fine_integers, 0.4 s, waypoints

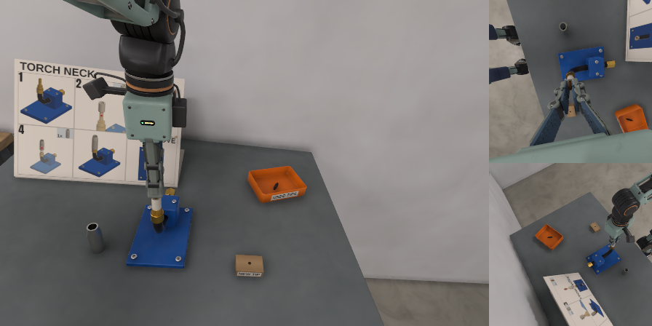R 567 -76 200, 0 0 -100, 98 18 0, 8. Camera 195 -194 544, 81 -7 -59, 2 -99 15
56674,-7627,20044,-20149,-24075,3,832

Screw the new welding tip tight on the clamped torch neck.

56667,-7620,19941,-28860,-12457,62,47
